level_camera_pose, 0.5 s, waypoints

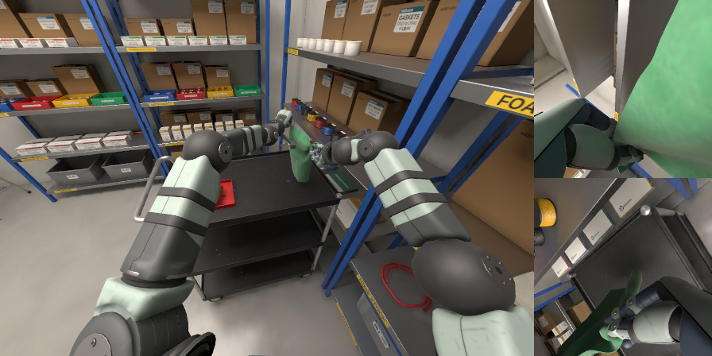R 176 307 545, -25 -3 97, 17 98 7, 0, tips 13 36 106, 20 42 105, 3 39 106, -11 38 102. L 93 301 735, 26 60 76, -33 79 -51, 0, tips 13 -32 106, 17 -40 105, 7 -41 107, -11 -38 102. Head 32 39. Camera 1429, 0 63 77, 100 0 0
R544577386475497597517598507000t500500500i500500500m500500500r500500500 L523575434526560576467579449000t500500500i500500500m500500500r500500500 E500500

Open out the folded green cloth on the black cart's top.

Rt503525489i496485493m501494496r500501500 Lt502474489i499512494m498509495
